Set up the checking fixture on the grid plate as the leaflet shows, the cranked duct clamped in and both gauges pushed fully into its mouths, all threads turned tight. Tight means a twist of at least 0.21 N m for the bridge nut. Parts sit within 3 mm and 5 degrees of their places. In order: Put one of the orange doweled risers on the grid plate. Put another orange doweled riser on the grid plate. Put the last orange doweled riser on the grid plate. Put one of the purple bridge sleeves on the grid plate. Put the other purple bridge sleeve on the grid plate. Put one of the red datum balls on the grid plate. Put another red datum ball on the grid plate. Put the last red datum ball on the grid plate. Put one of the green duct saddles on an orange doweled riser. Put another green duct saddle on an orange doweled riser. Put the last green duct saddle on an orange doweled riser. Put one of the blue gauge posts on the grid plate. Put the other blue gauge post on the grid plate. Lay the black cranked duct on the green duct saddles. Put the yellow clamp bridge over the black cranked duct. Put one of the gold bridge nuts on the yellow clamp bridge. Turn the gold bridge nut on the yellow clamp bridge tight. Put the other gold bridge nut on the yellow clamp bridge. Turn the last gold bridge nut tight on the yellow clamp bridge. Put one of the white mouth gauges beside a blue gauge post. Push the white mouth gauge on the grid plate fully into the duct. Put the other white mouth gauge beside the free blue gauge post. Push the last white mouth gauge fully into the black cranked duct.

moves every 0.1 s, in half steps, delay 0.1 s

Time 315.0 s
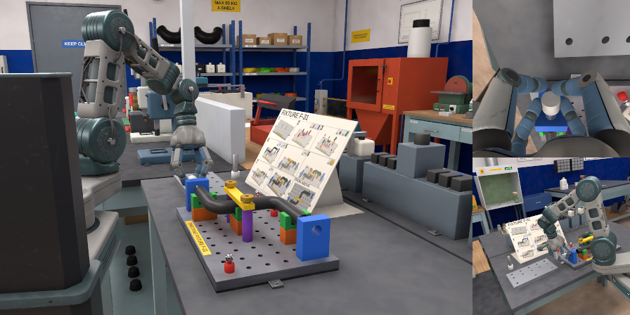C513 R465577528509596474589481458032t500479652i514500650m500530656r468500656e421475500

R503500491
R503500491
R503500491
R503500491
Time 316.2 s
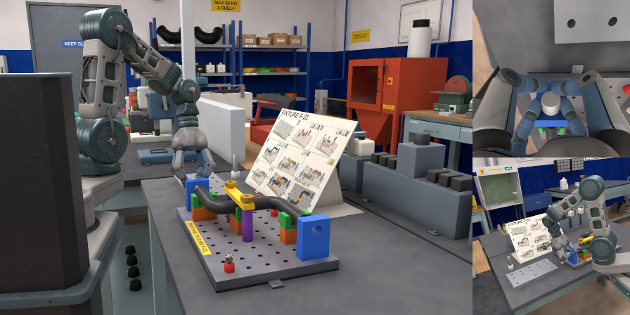C513 R467577521509596474588481458032t500479652i514500650m500530656r468500656e421474497

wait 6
Rt500499500i501500500m500483493r517500493
Rt500494502i508500503m500490496r510500496
Rt500487504i518500506m500501500r499500500
Rt500485505i521500507m500506501r495500501
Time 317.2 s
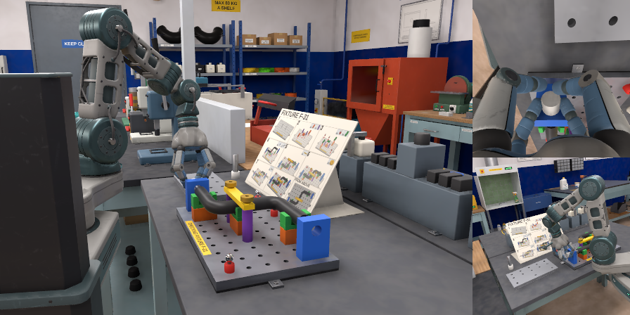C513 R467577521509596474588481458035t500476653i517500652m500531656r468500656e420474497

Ri517500505m500507501r495500501
Rm500506501r496500501
hold
Rm500502500r499500500
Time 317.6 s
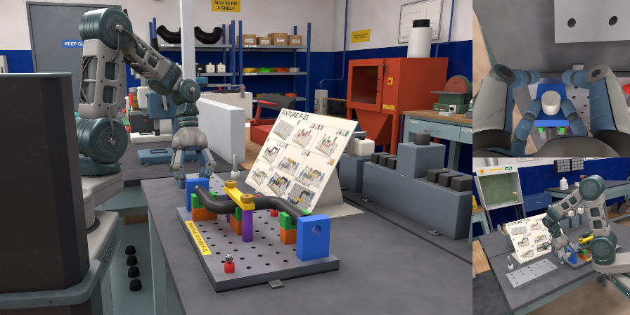C513 R467577521509596474588480458054t500463658i536500657m500537657r463500657e420474497

R499500502t500498500i502500500m500502500r499500500
Rm500502500
Rm500502500
Rm500501500
Rm500499500
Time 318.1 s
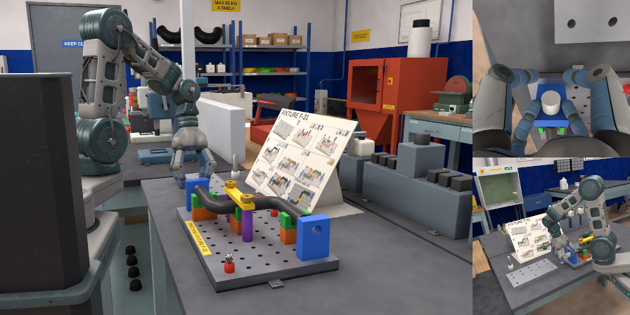C513 R467577522509596474588480458059t500461658i538500658m500539658r462500658e420474497

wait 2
R497478509
R493462521
R491474527
R494500525
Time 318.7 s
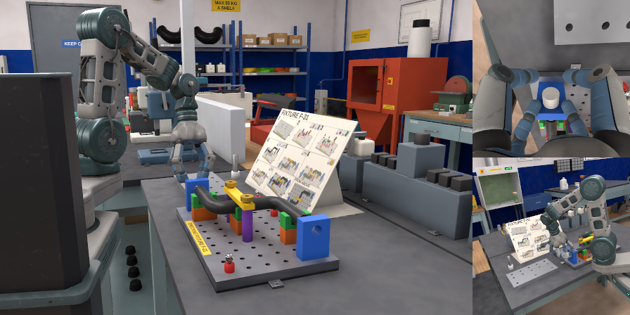C513 R466572524509596474589480458058t500461658i538500658m500538657r462500658e419474496

R494520523
R493528521
R494520513
R498508506
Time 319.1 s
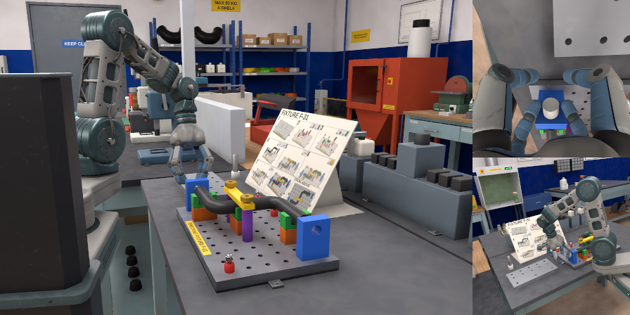C513 R465576529509596473588480458058t500461658i538500658m500538657r462500658e420475500

hold
R501500498
hold
Rt500512500i488500500m500488500r512500500
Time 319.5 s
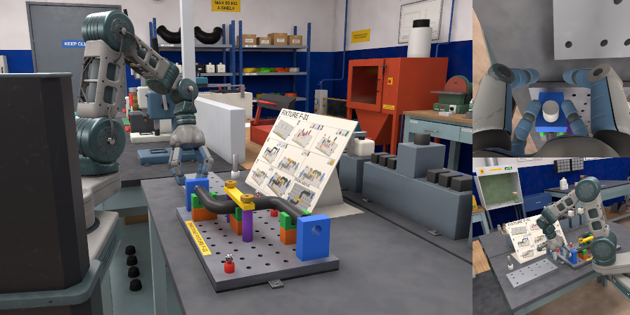C513 R464577529509596474588480458058t500461658i538500658m500538657r462500658e420475501

hold
Rt500513500i488500500m500488500r512500500
Rt500513500i487500500m500487500r513500500
Rt500503499i496500499m500497499r504500499
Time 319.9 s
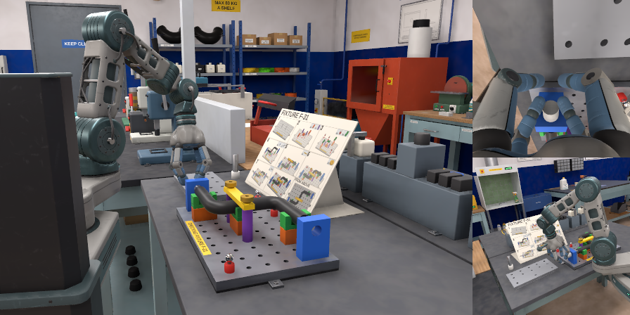C513 R465577529509596474588480458033t500474658i527500658m500527658r473500658e420475501

Rt500507497i489500496m500489496r511500496
Rt500502499i498500499m500498499r502500499
Rt500508498i491500497m500490497r509500497
Rt500510496i486500494m500486494r514500494
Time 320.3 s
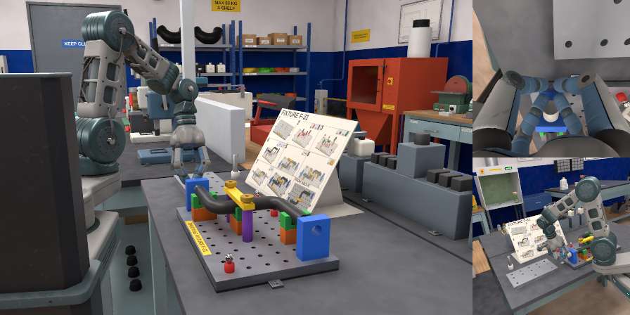C513 R465577529509596474588480458018t500481656i518500656m500519656r482500656e420475501

Rt500501502i499500502m500499502r501500502
Rt500499501i500500501m500500501r500500501
Rt500499501i501500501m500501501r499500501
Rt500498501i504500502m500503502r496500502
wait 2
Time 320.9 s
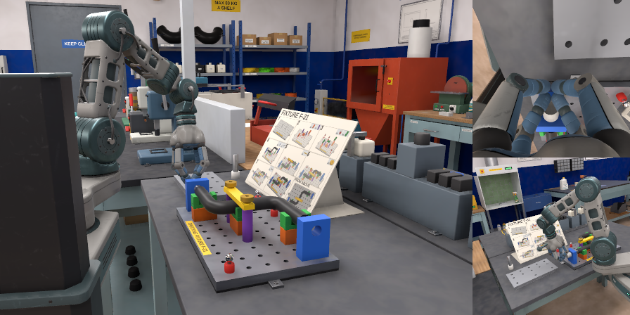C513 R465577529509596474588480458010t500485656i514500655m500514655r486500655e420475501

R501500498m500502501
R502500494
R503500491
R503500491
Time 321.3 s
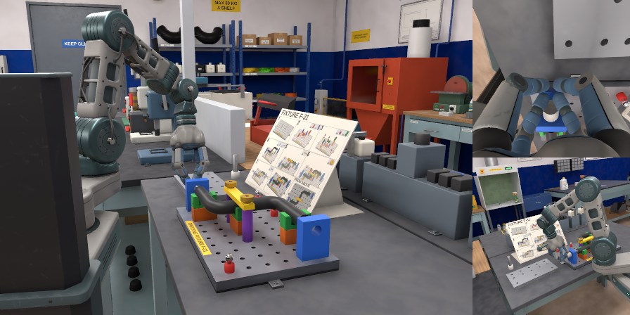C513 R465577529509596474588480458015t500483657i517500657m500517657r483500657e420475501

R503500491
R503500491
R504500489
R504500489
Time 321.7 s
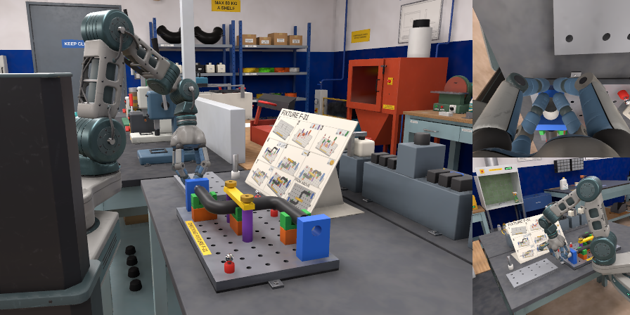C513 R465577527509596474588481458015t500483657i517500657m500517657r483500657e420475499

R503500491
R503500491
R503500492
hold
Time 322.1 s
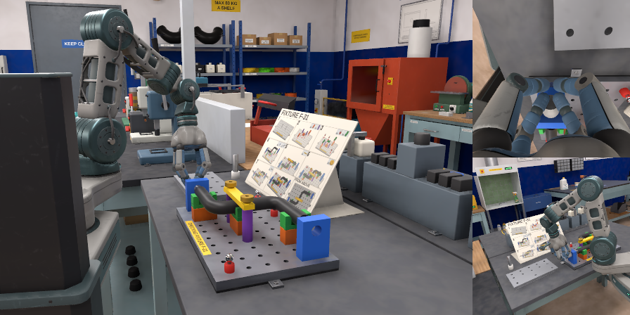C513 R466577525509596474589480458015t500483657i517500657m500517657r483500657e420475498

hold
hold
R497492509502498501500t500488500i512500500m500512500r487500500
R495484520502492501500t500483500i516500500m500517500r479500500
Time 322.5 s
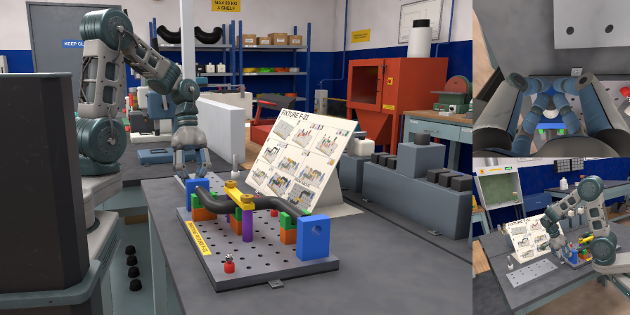C513 R466577524509596474588481458015t500483657i518500657m500517657r483500657e420474498

R504480533503484503500m500515500
R514480545505474504500r491500500
R525482563509458505500t500498500r499500500
R529484577513442506500r502500500
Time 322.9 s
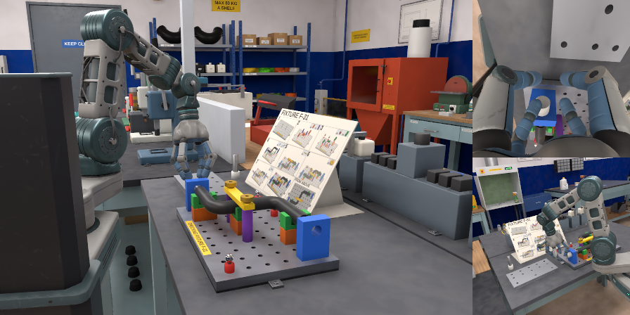C513 R468573532510597478594484471047t500466657i533500657m500533658r464500657e421475499

R529488582513434506500r502500500
R531490576513434504500
R529490571513432500500
R527488568513432498500
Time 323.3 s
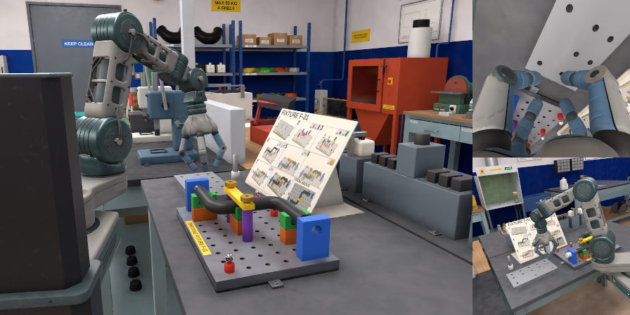C513 R474570549513599492598488516048t500467657i533500657m500534658r466500657e426476502

R526490568512432496500
R524492565511432493500
R525490563510432491500
R525490563511434487500
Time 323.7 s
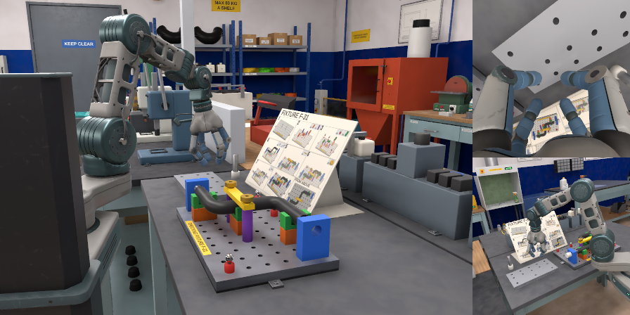C513 R479568564517598508578482560048t500467657i533500657m500534658r466500657e430477504

R525490563511434485500
R524490565510434482500
R526490568507434479500
R529490571508436477500
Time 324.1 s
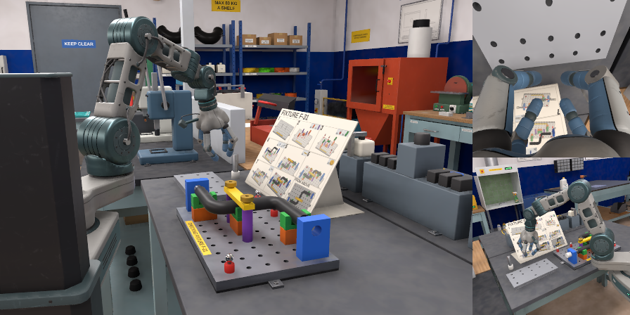C513 R485566578521595523538470587048t500467657i533500657m500534658r466500657e434478506

R529490575506436475500
R532490579506438475500
R530494580505446474500
R528500573503456478500
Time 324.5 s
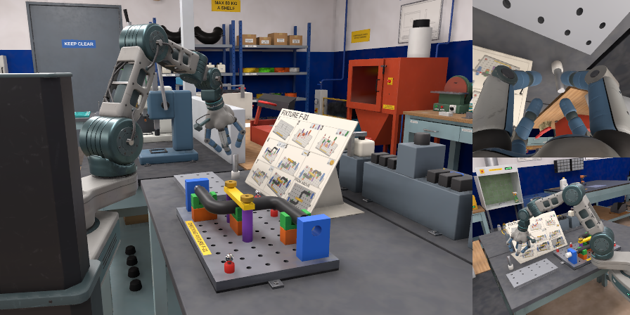C513 R491564594523590537490464593048t500467657i533500657m500534658r466500657e440481511

R519512551503470484500
R512522527503484491500
R505516510
hold
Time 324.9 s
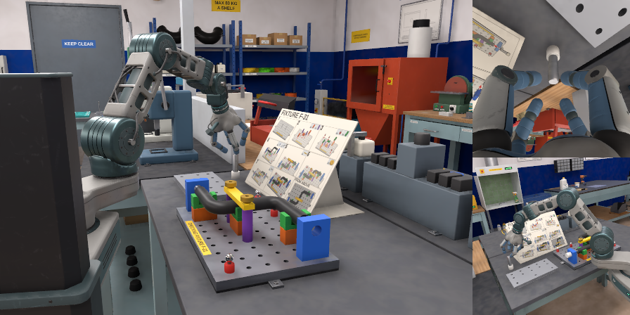C513 R495566604525587543469465588048t500467657i533500657m500534658r466500657e444486517

hold
hold
hold
R497520501
R495540503500498500500
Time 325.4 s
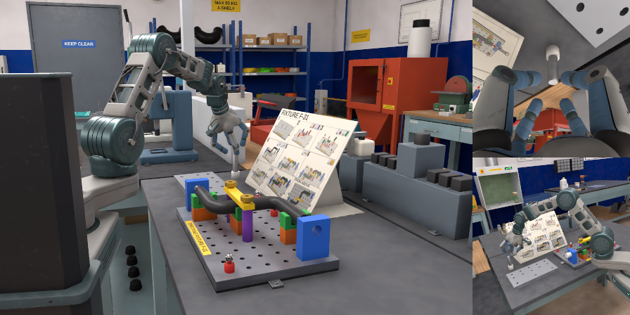C513 R495567604525587543469465588048t500467657i533500657m500534658r466500657e444486517

R495554503
R497558501
R497560501
R500558500
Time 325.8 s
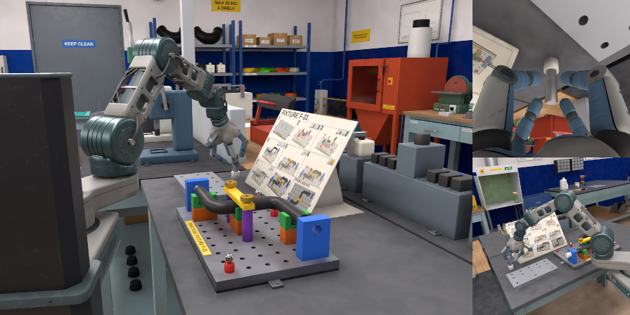C513 R494578605524587544469465588048t500467657i533500657m500534658r466500657e445489520

R500550500
R500536500
R500520500
hold
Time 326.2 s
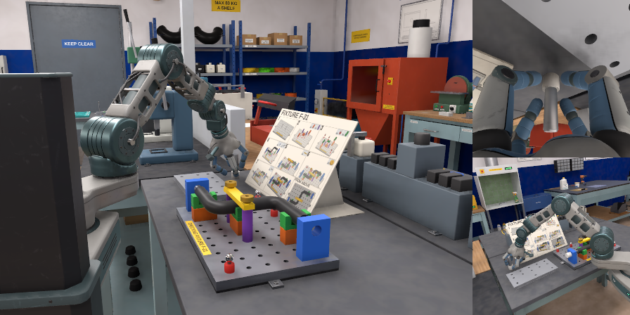C513 R494588605524587543469465588048t500467657i533500657m500534658r466500657e447493523

hold
Rt500506500i495500500m500495500r506500500
Rt500510500r510500500
Rt500505500i495500500m500495500r505500500
Rt500505500i495500500m500495500r505500500
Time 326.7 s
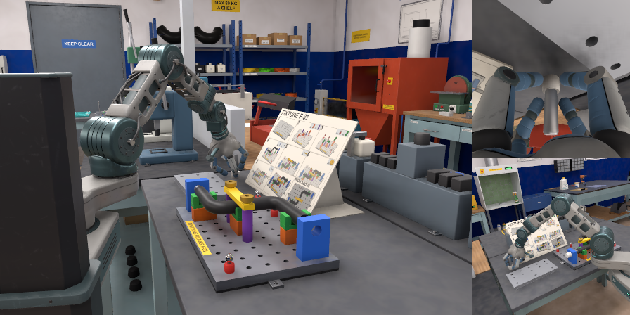C513 R494588605524587544469465588040t500471657i530500657m500531658r470500658e447493524

Ri495500500m500495500r504500500
Rt500501500i499500500m500498500r502500500
Rt500503498i495500497m500494497r506500497
Rt500506496i490500495m500488494r512500494
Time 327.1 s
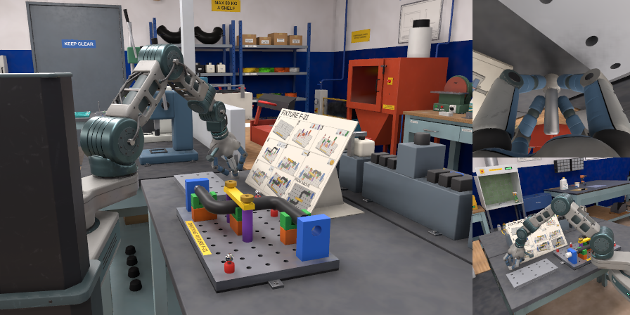C513 R494588605525587544469465588032t500476657i526500657m500527658r474500658e447493524

Rt500510495i485500493m500483492r517500492
Ri487500494r517500492
Ri492500496
Ri497500499m500484493
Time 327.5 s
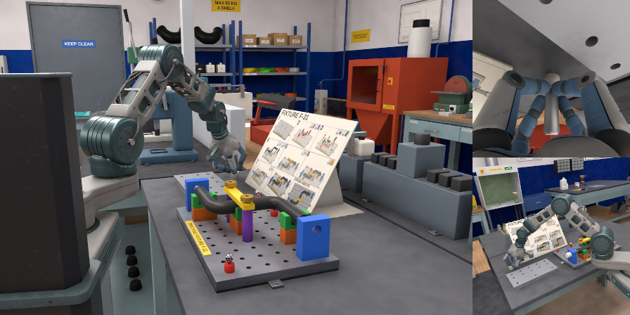C513 R494588605524587544469465588021t500485653i512500651m500525657r477500656e447493524

hold
hold
R502478494502504501500
R506458483503508503500
R514450454508516509500
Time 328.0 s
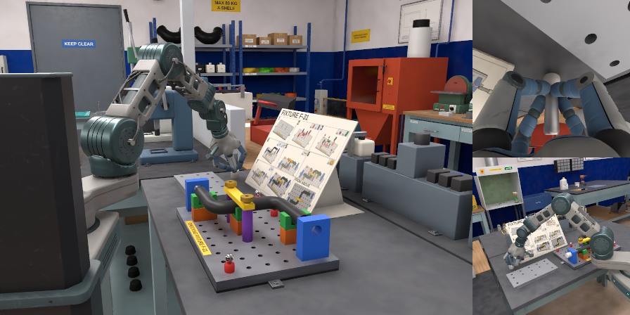C513 R494585604525586544470464588020t500486652i511500651m500525657r477500656e447492523

R526456424510526514500
R533462402515534518500
R537468392516542522500
R536470388519546525500
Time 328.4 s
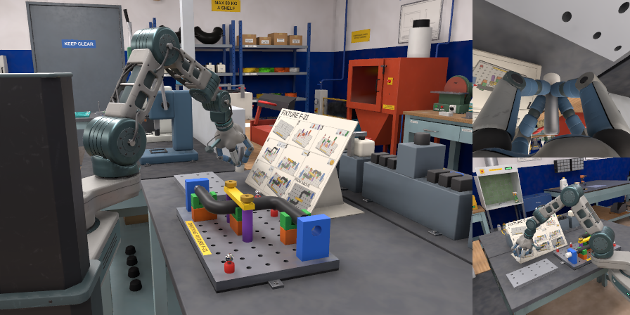C513 R500577588525585546493454589020t500486652i511500651m500525657r477500656e447484511

R539472386522550529500
R539470384523554531500
R539470386524558536500
R538470388523560537500
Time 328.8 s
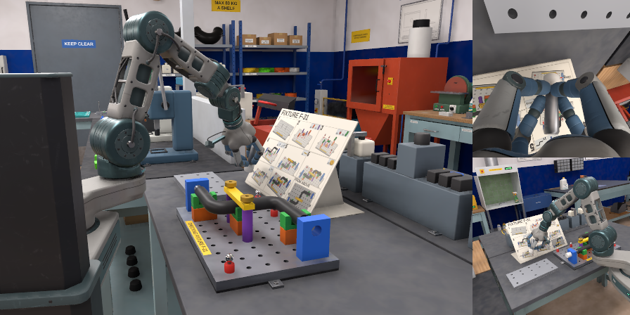C513 R508570564526583550535444575020t500486652i511500651m500525657r477500656e447477494

R539472386525560538500e502488427
R539472384527560539500
R541472385528562541500
R544474388528562543500
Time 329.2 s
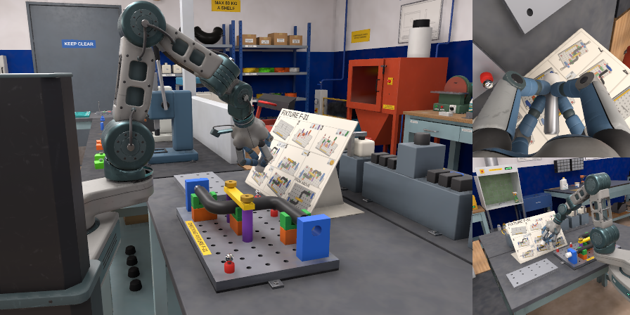C513 R516564540526580554576449539020t500486652i511500651m500525657r477500656e446474479

R548478390529562546500
R552484389529560546500
R556488390528558543500
R563494395528556543500
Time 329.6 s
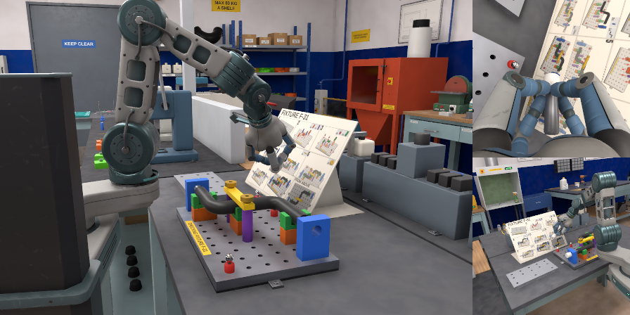C513 R526560517526577559596475491020t500486652i511500651m500525657r477500656e451474468

R568500399528556543500
R575510403526552543500
R579516411524548542500
R585524417523546539500
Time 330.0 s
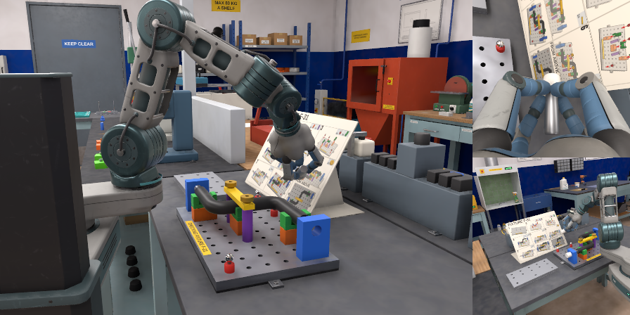C513 R541561496526574563587510453020t500486652i511500651m500525657r477500656e465477456

R586532421521544537500
R581540428519538532500
R574548437516534527500
R557554452514526522500
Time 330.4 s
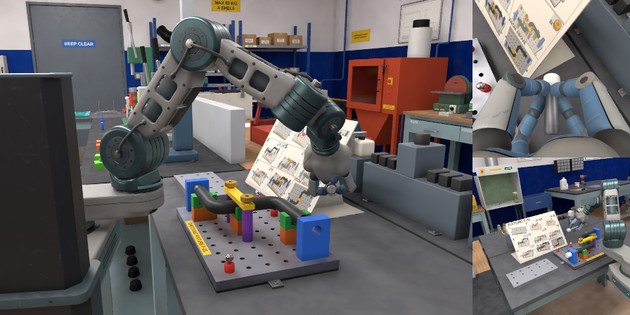C513 R559568480525571566564539434020t500486652i511500651m500525657r477500656e483487442

R539554467511520517500
R521546482507514511500
R509536492504510508500
R503520499
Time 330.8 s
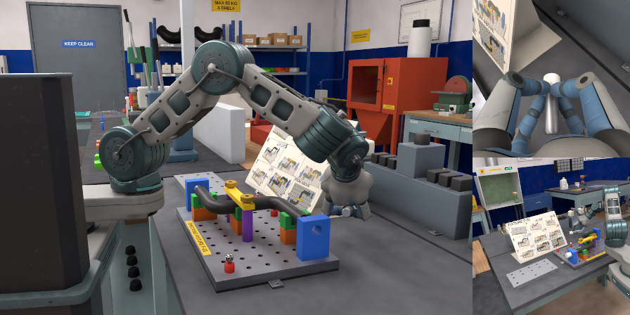C513 R566579474525569567549551429020t500486652i511500651m500525657r477500656e494498434

hold
hold
hold
hold
R500514500
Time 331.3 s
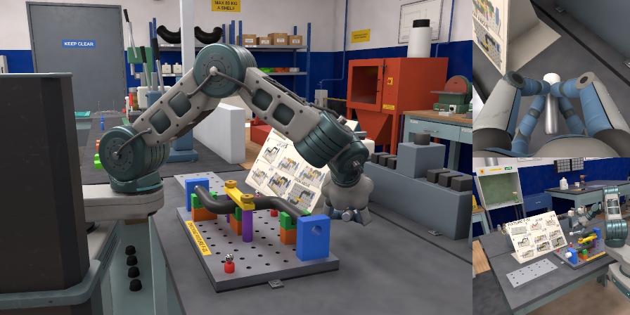C513 R566580474526569567548551429020t500486652i511500651m500525657r477500656e495499434

R498530499
R498540499
R499538497
R497534495
